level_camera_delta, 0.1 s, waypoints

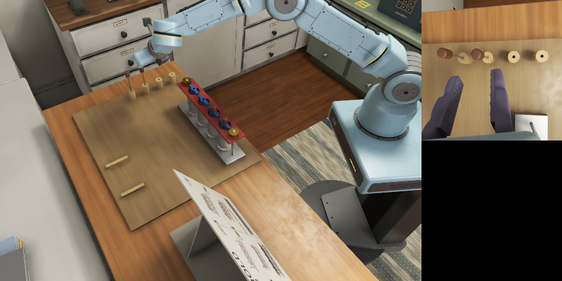R -209 671 920, -42 78 46, 75 1 66, 34. Camera 1703, -1 76 65, 100 2 0

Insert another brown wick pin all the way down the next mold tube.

R475509522503490502500
